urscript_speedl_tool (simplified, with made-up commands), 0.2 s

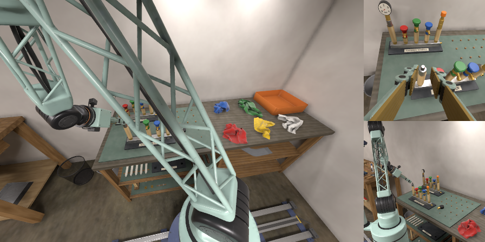R -382 491 552, 6 72 69, 100 0 -9, 35. Base. Head -45 41. Camera 766, 0 66 75, 100 0 0

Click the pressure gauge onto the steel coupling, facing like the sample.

speedl(in_tool([0.129, 0.104, -0.106, -0.01, -0.29, -0.02]), a=5)
rq_move(205)
set_base([0.000, 0.000, 0.00])
set_head([0.00, 0.00])
